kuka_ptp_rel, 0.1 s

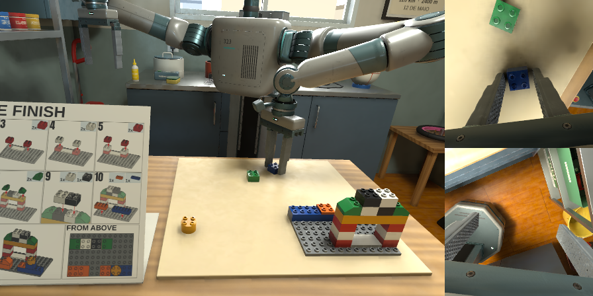R joints 126 63 -106 117 -68 97 -127, 484 -359 271, 0 0 -100, 0 -100 0, 128. L joints 106 54 -122 133 -97 69 48, 445 269 26, 0 0 -100, -49 -87 0, 46. Torso joints 634. Base. Camera 1198 438 399, -83 -39 -39, -44 90 5

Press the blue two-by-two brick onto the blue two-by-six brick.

L: GRIP(11.9)
